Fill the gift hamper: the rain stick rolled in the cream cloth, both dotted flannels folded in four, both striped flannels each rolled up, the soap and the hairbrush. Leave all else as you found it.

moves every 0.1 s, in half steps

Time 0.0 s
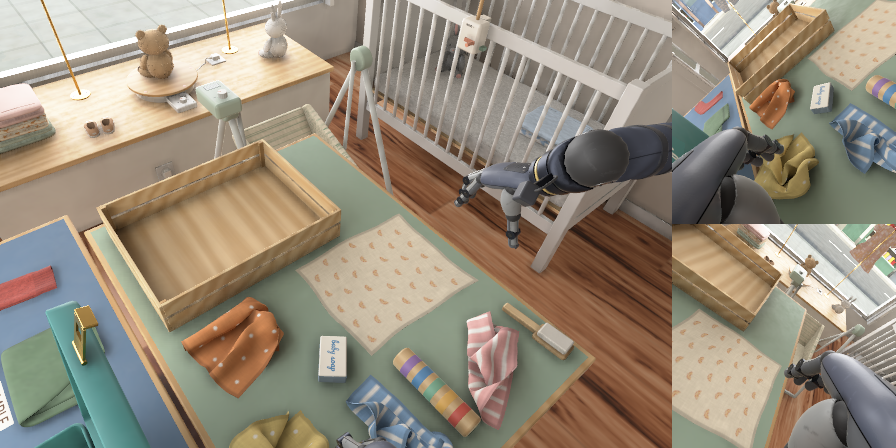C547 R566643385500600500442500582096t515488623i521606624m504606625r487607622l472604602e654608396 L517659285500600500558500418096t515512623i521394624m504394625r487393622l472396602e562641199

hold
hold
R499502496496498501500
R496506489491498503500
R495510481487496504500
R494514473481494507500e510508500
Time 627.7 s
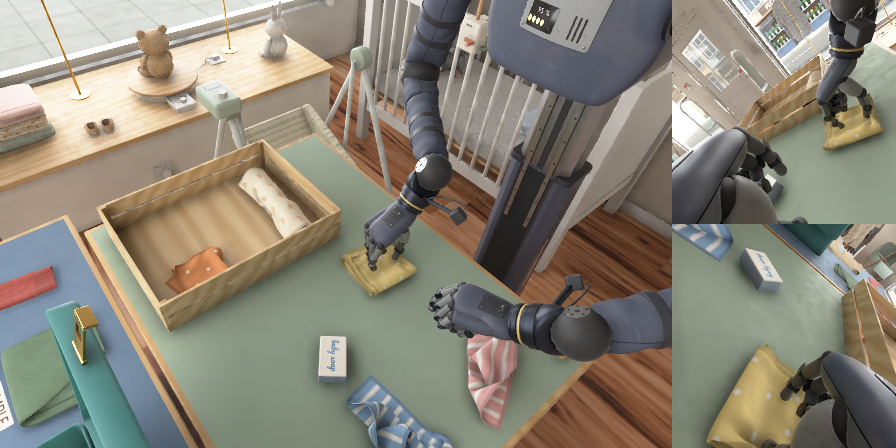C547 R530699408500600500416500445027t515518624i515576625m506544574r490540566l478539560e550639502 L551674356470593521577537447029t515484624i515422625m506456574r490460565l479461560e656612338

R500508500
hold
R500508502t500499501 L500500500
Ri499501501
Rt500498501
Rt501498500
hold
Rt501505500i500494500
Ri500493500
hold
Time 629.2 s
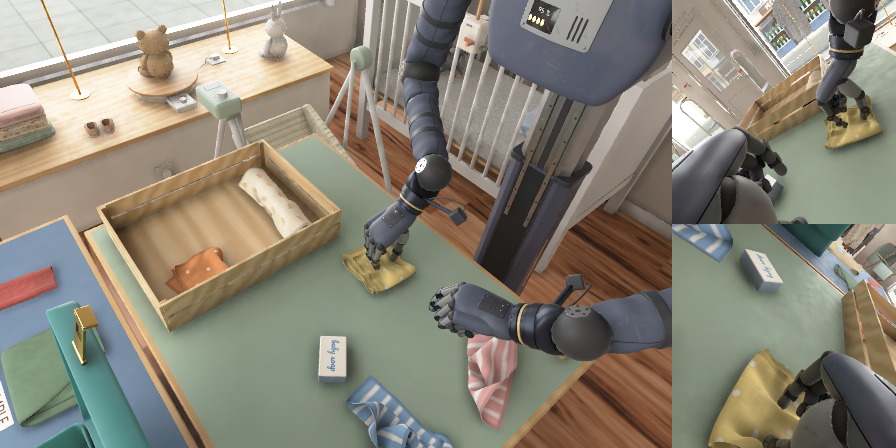C547 R530699408499600500417499445017t514523625i515566626m506544574r490540566l478539560e550639502 L551674356470593521577537447029t515484624i515422625m506456574r490460565l479461560e656612338

Ri501494500
Rt500506500i500498499
Rt501506499i501493499
Rt501510498i502488497m500500498r500500498l501500498
R500508502t502514496i503485495m500500497r500500497
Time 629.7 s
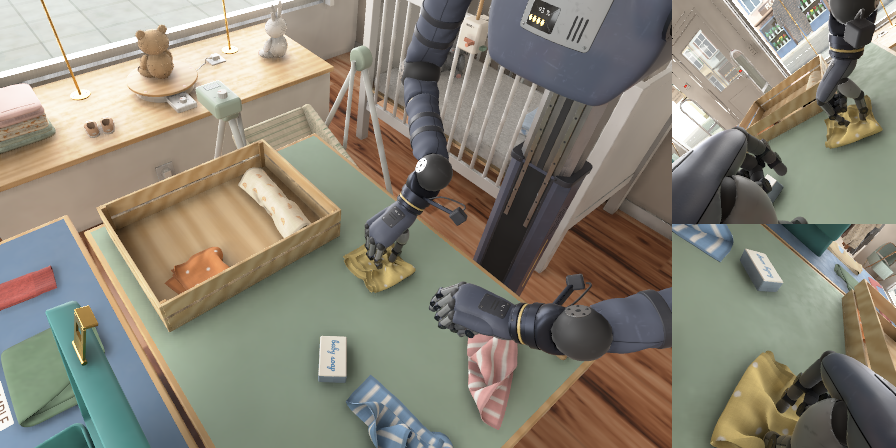C547 R530699408500600500417500445009t514527625i516558626m506544574r490540565l479539559e550639502 L551674356470593521577537447029t515484624i515422625m506456574r490460565l479461560e656612338

Rt501513497i502487496m500500497l501500497
Rm500500497r500500497l501500497
R500506502i501495499m500500497r500500497
Rt501507498i501495498m500500497r500500497l500500498
R500508502t501508498i501494498m500500497r500500497l500500498
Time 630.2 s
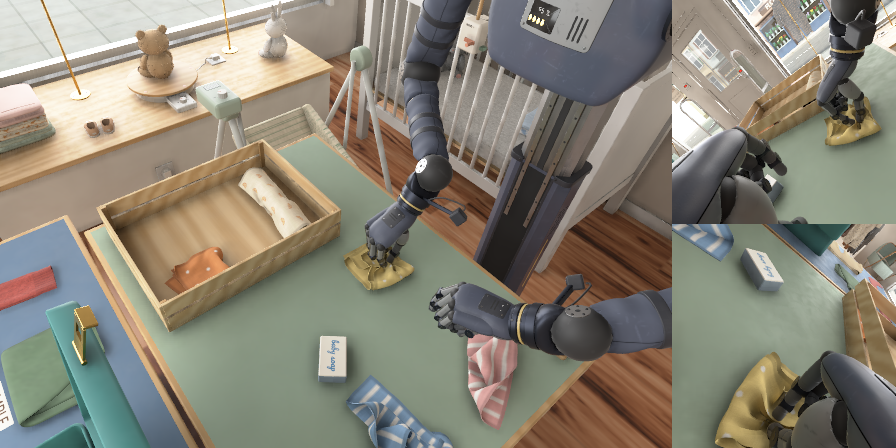C547 R530700408500600500417500445000t515533623i517550624m506544569r490540561l479539555e550639502 L551674356470593521577537447029t515484624i515422625m506456574r490460565l479461560e656612338

R500510502m500500497l500500498
Rt501508498m500500497r500501497l500501498
Rt501509498i501494498m500500497l500501498
Rm500500497
Ri501493498m500501498r499501499l500501499
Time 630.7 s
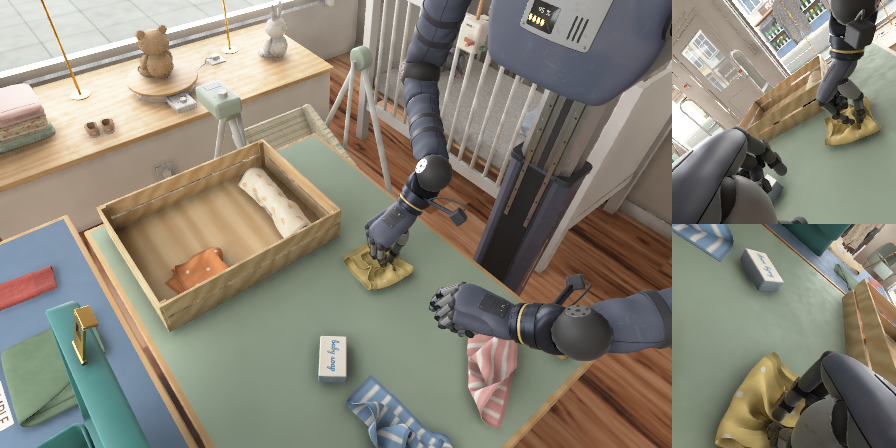C547 R530700408499600500417499445000t515533624i517550624m507544564r491541557l479540552e550639502 L551674356470593521577537447029t515484624i515422625m506456574r490460565l479461560e656612338

hold
Rt501510497r499501499l500501499
Rt501511497i501493497r500501499l500501499
hold
hold
Rr500501500
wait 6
R499510504
hold
hold
hold
hold
R500500502t501516495i502488495
R499500504t502518494i503486494
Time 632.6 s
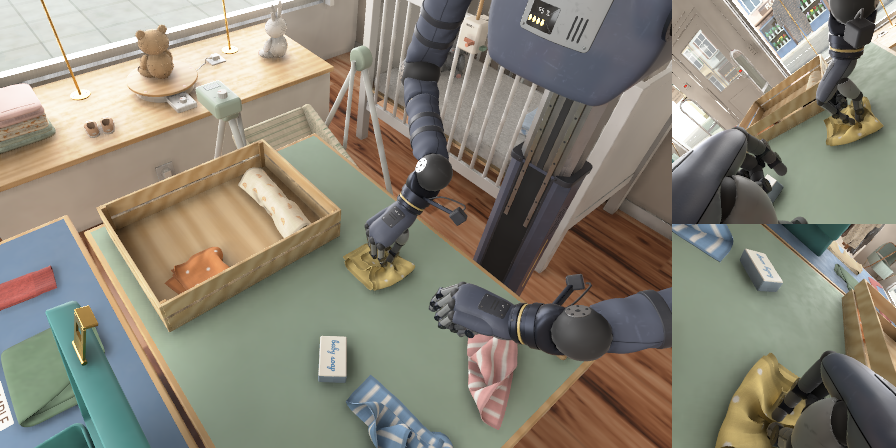C547 R530699408500600500416500445000t515534624i517549624m507545563r490543556l478542551e550639502 L551674356470593521577537447029t515484624i515422625m506456574r490460565l479461560e656612338

R499496504
R499490504t502517494i503485493
R502482502
R500478500t502518494
R500476500
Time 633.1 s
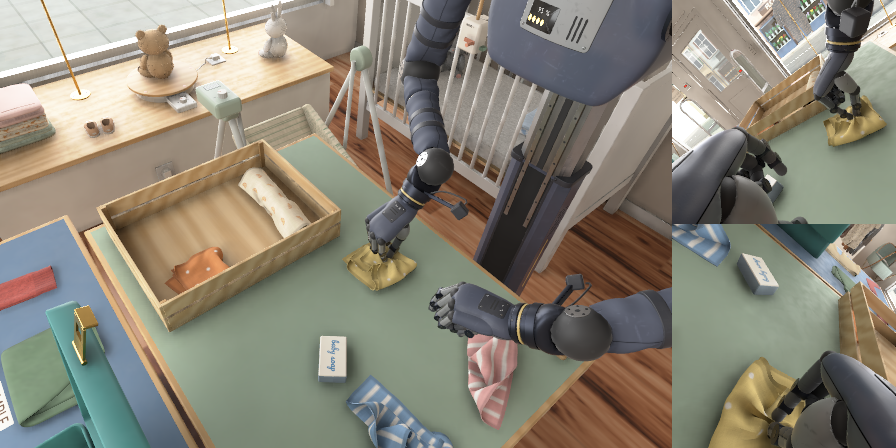C547 R530696408499600500416500445000t515535624i517549624m507545563r490543556l478542551e550639503 L551674356470593521577537447029t515484624i515422625m506456574r490460565l479461560e656612338

R500476500i503484493
R500480502
R500482502
R500486502t502518494
R500490500i503484493
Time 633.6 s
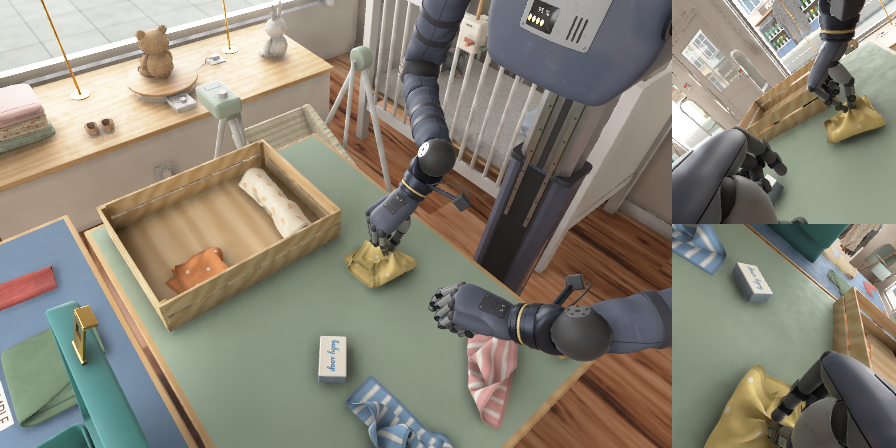C547 R530691409499600500416500445000t515535624i517549625m507545563r490543556l478542551e550639504 L551674356470593521577537447029t515484624i515422625m506456574r490460565l479461560e656612338

R500496500
R500498500t502519493i503483492
hold
hold
hold
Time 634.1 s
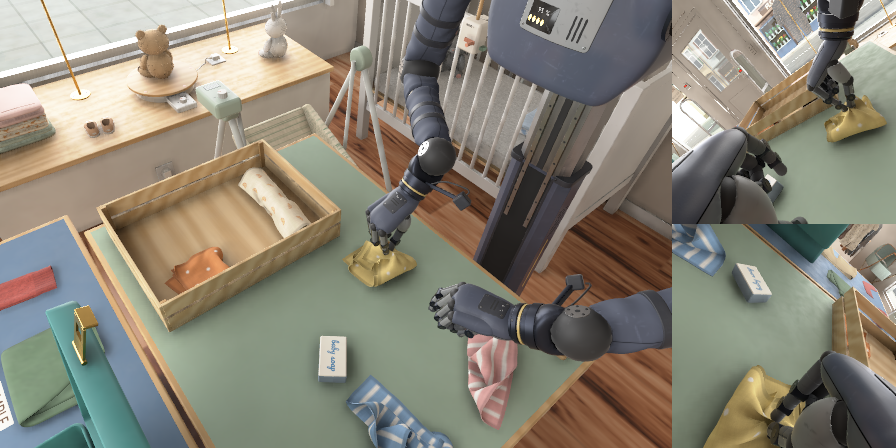C547 R530690409499600500416500445000t515535624i518548625m507545563r490543556l478542551e550639504 L551674356470593521577537447029t515484624i515422625m506456574r490460565l479461560e656612338

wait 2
R500502500
R500506500
R500510498
R502512498
R502514498
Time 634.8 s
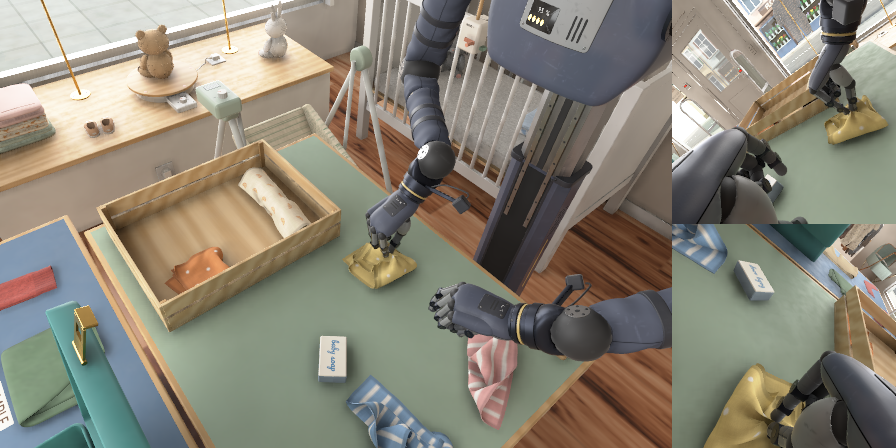C547 R530692408499600500417500445000t515535624i518548625m507545563r490543556l478542551e550639503 L551674356470593521577537447029t515484624i515422625m506456574r490460565l479461560e656612338

R502516498498502498500
R500518498
R500516500500500500500
R500514500
R502514498
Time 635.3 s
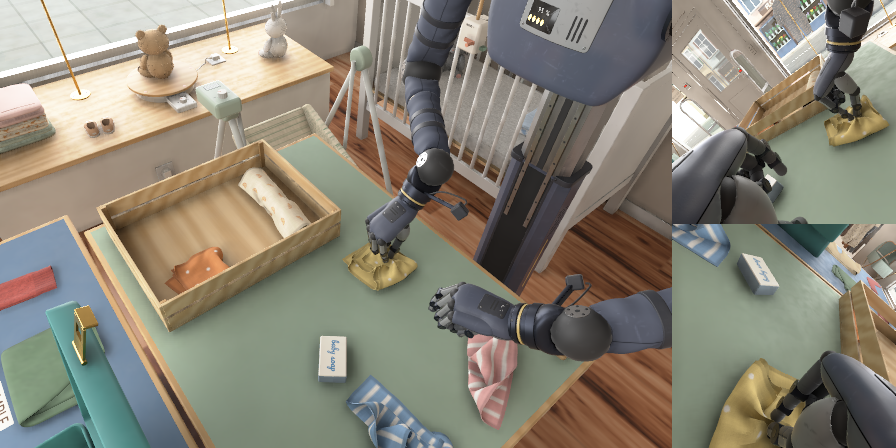C547 R530696408500600500416500445000t515535624i518548625m507545563r490543556l478542551e551639503 L551674356470593521577537447029t515484624i515422625m506456574r490460565l479461560e656612338

R502512498
R500508500
hold
hold
R500500500
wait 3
R500502500
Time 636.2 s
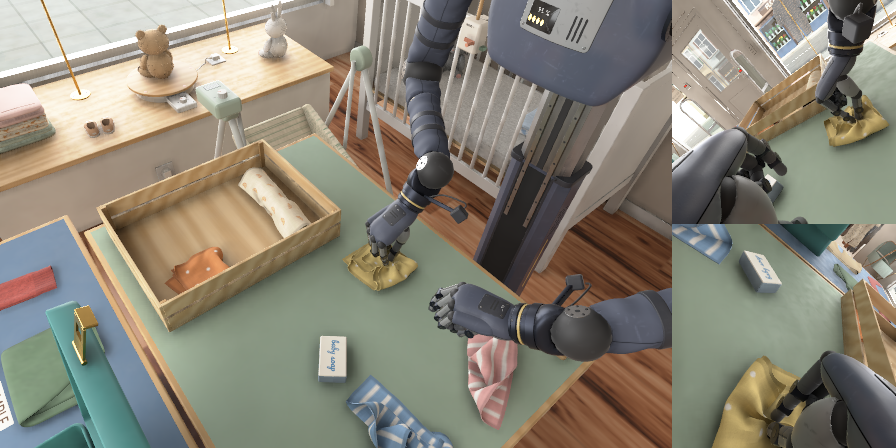C547 R530698408500600500416500445000t515535624i518548625m507545563r490543556l478542551e551639502 L551674356470593521577537447029t515484624i515422625m506456574r490460565l479461560e656612338

R500504500
R500504500
R500504500
R500504500
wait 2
Rt502517494i502486494l500500501
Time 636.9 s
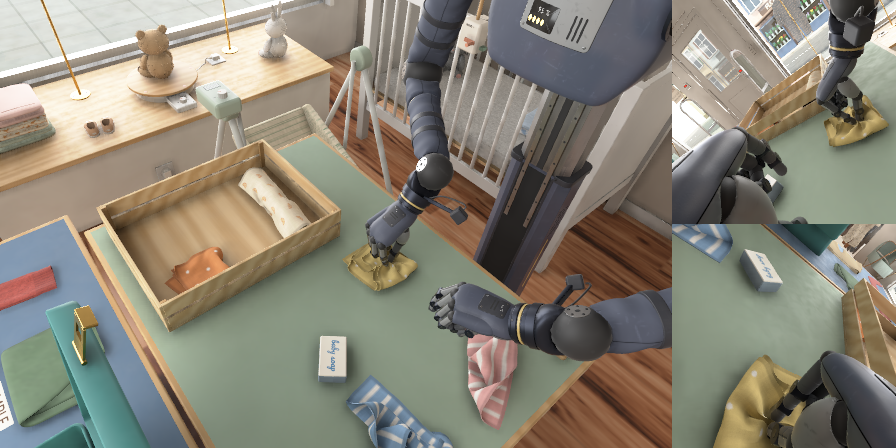C547 R530699408500600500416500445000t515534624i518548625m507545563r490543556l478542551e551639502 L551674356470593521577537447029t515484624i515422625m506456574r490460565l479461560e656612338

Rt501503498i499503499m500499504r500500503l501498502
Rt501486500i498523501m500499509r500497505l500499504
Rt500479500i498527501m500501508r500498505l500498505
Rt500479501i498528501m500500507
Rt500489501i500514500r500500502l500500502
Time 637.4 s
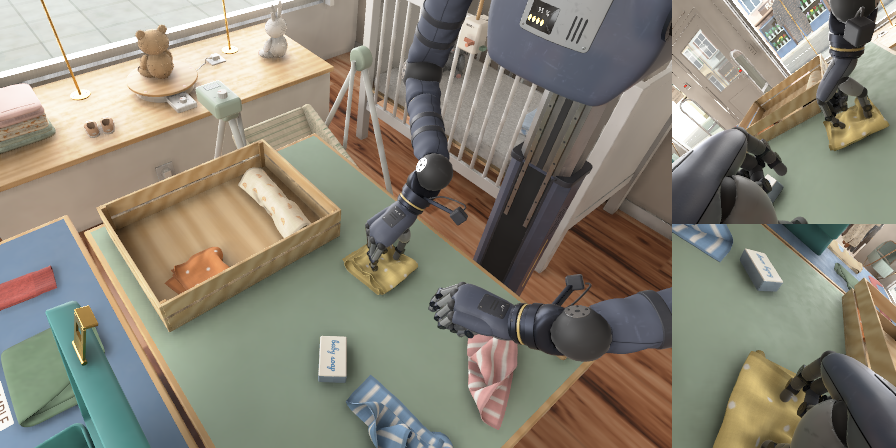C547 R530699408500600500416500445031t515515624i515578626m507544573r490541562l478539556e551639502 L551674356470593521577537447029t515484624i515422625m506456574r490460565l479461560e656612338

Rt500496500r500500502l501500502
Ri500501500r500500502
Rr500500502l501500502
Rr500500502
Rl500500501
R500502500r500499501
R500504500r500499501l500499501
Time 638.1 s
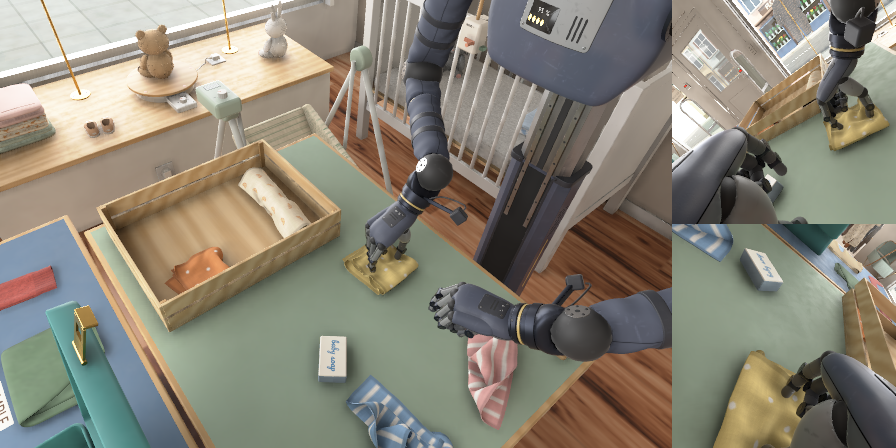C547 R530699408500600500416500445034t515513624i515580626m507544574r490540565l478539559e551639502 L551674356470593521577537447029t515484624i515422625m506456574r490460565l479461560e656612338

R500504500
R500506502
hold
R500504502
hold
Rt500501500
R500502502i500501499
hold
R500504500t501501501
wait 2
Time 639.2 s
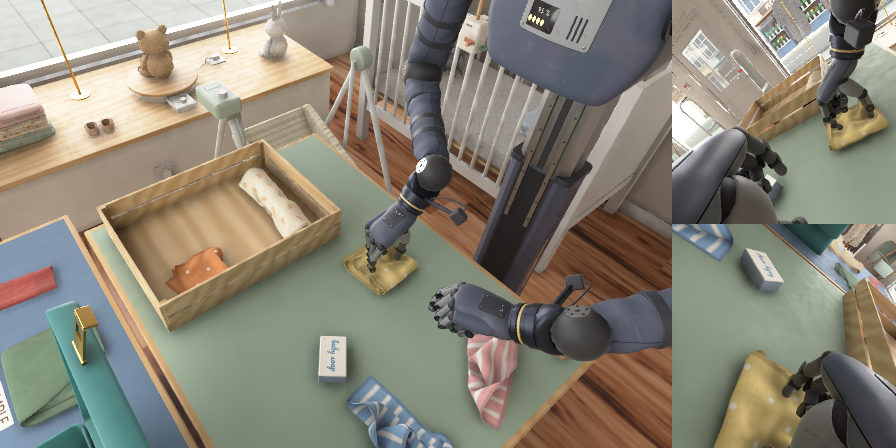C547 R531700408500600500416500445034t515513625i515580625m507544574r490540566l478539560e551639502 L551674356470593521577537447029t515484624i515422625m506456574r490460565l479461560e656612338

Ri500500501
hold
Rt501500500
hold
R500502502
Rt501500499
hold
R500504500
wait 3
R505504507
R508506513
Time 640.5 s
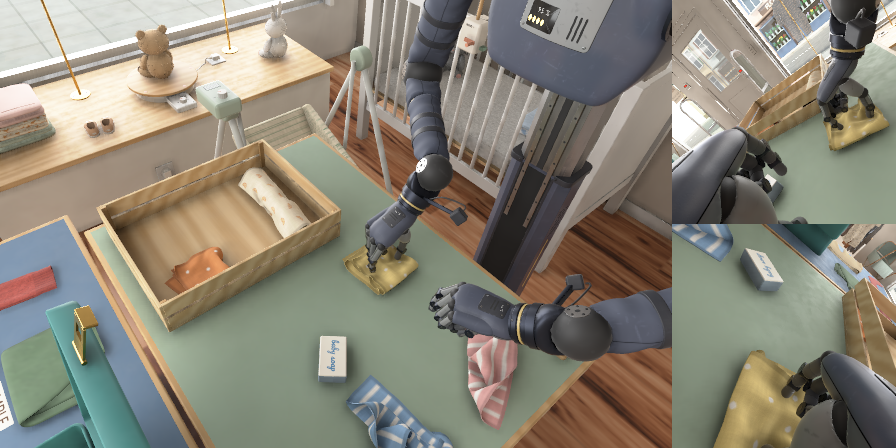C547 R530700408500600500416500445034t515513624i515580626m507544574r490540566l478539560e552639502 L551674356470593521577537447029t515484624i515422625m506456574r490460565l479461560e656612338

R511506518t501500501
R511506518t500499501i501499500
R511506518
R511506520
R513508520t499496500
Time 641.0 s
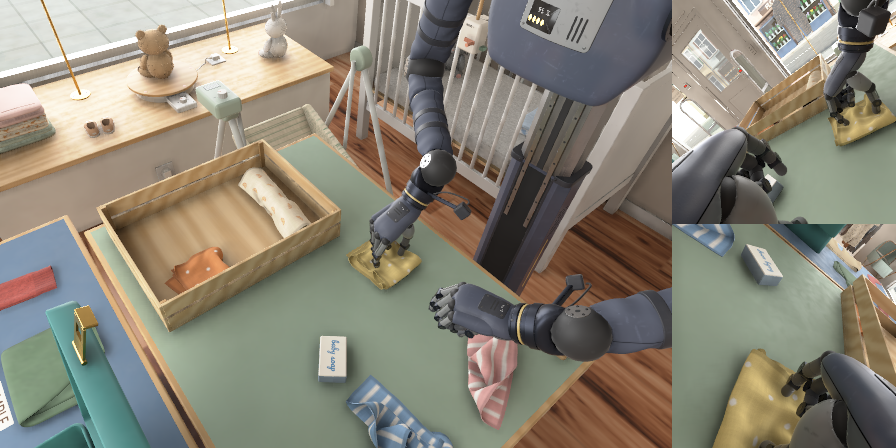C547 R533700412500600499416500445031t516516624i516581626m507544574r490540566l478539560e553638506 L551674356470593521577537447029t515484624i515422625m506456574r490460565l479461560e656612338

R513508518t498496500i499498499
R513506518t498495500
R511506518
R506506513t498495500i500499500
R503506509i500499501
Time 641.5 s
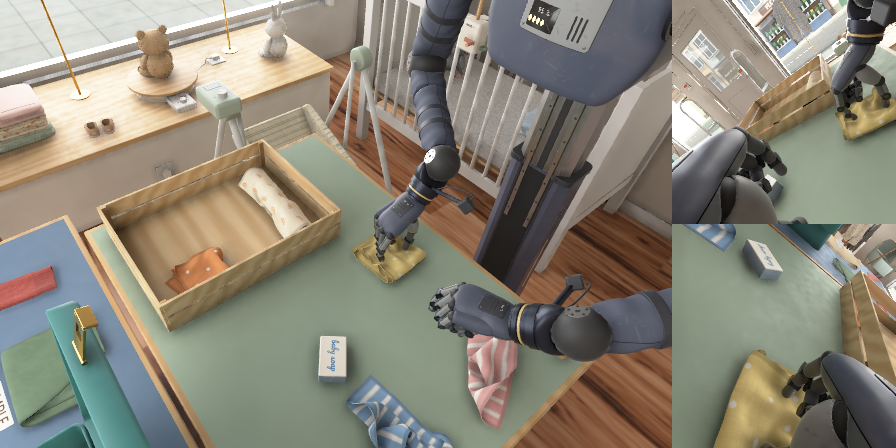C547 R536700415500600500416500445032t515514624i515580625m507544574r490540566l478539560e555637509 L551674356470593521577537447029t515484624i515422625m506456574r490460565l479461560e656612338

hold
hold
hold
R501506504t499498501
R505506509
R508506513i501500500
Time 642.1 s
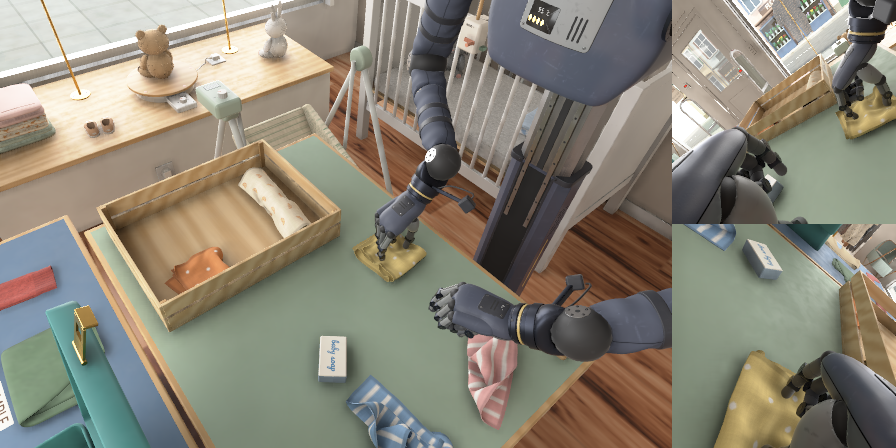C547 R536700416500600500416500445033t515513625i515580626m507544574r490540566l478539560e555637510 L551674356470593521577537447029t515484624i515422625m506456574r490460565l479461560e656612338

R510506516
R511506518
R515506523t500497500
R516506525i499500500
R514506525
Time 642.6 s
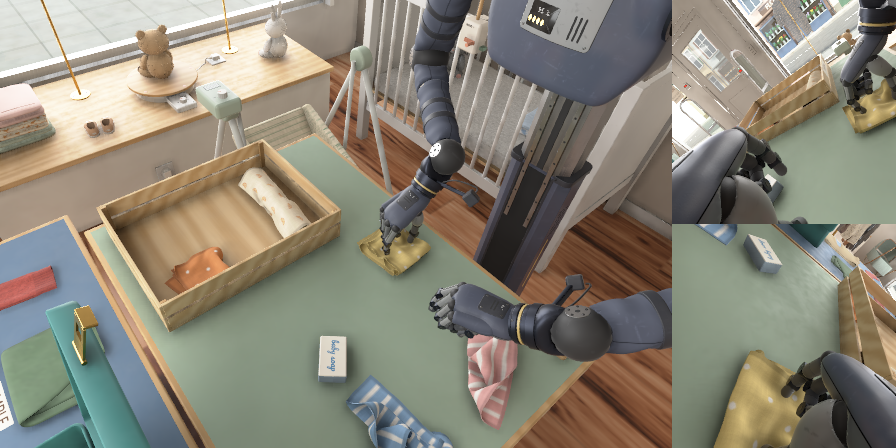C547 R539700421500600500416500445034t515513625i515580626m507544574r490540566l478539560e557636514 L551674356470593521577537447029t515484624i515422625m506456574r490460565l479461560e656612338

R515506523
R515506523t500497499
R516506525t499497499
R516506525
R514504525
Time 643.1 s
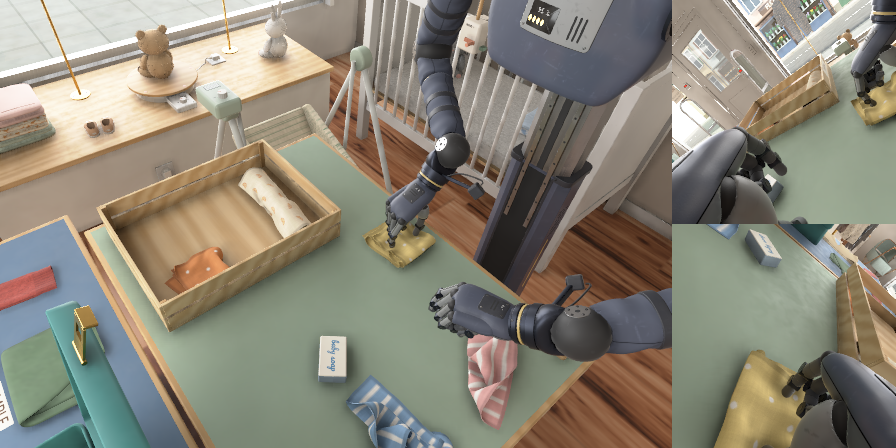C547 R543700426500600499416500445035t515513624i515581625m507544574r490540566l478539560e559633519 L551674356470593521577537447029t515484624i515422625m506456574r490460565l479461560e656612338

R515504523
R515504523
R515506523
R515506523t500499501
R516506523
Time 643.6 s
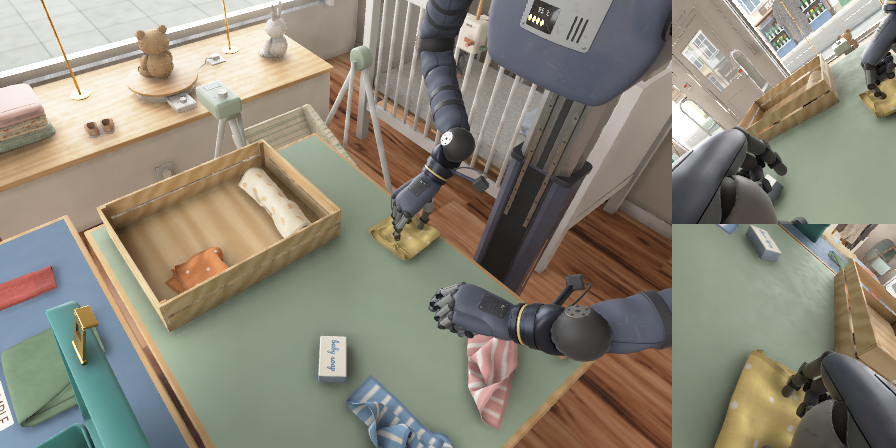C547 R546700432500600499416500445034t515513624i515581626m507544574r490540566l478539560e561631524 L551674356470593521577537447029t515484624i515422625m506456574r490460565l479461560e656612338

R516506525i501498500
R514506525
R514506525
R514506525t499497500
R515506523
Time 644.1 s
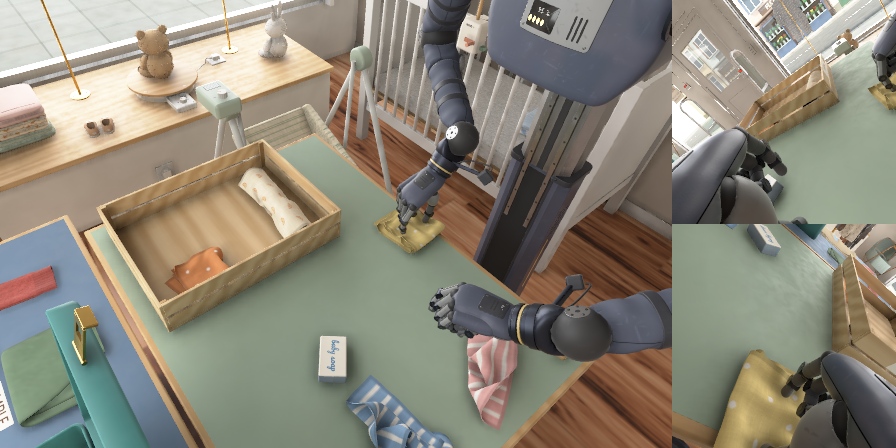C547 R550700437500600500416500445033t515514625i516580625m507544574r490540566l478539560e562628528 L551674356470593521577537447029t515484624i515422625m506456574r490460565l479461560e656612338

R515506523
R511504518i499498500
R508504515
R507504509t500500499
Rt500501500
